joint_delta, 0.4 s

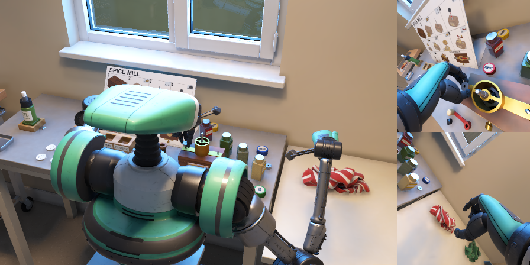R joints 4 39 42 133 54 -86 -19, 424 -426 250, 40 -21 -89, 90 29 34, 36, tips 15 12 124, 15 82 126, 6 44 74, -10 40 66, -21 39 60. L joints 93 25 -94 95 53 -101 115, 537 81 110, 2 -1 -100, -70 -72 -1, 17, tips 15 -30 124, 23 -62 125, 6 -63 125, -10 -43 56, -22 -42 51. Torso joints 279. Base. Camera -707 -373 1064, 79 25 -57, 31 -95 0

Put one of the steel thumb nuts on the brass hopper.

R500500500500500500500501t500499500m500500500l500500500 L496499498498496503502485t501484495i499507498m500508497r500501500l501501501 B500500500
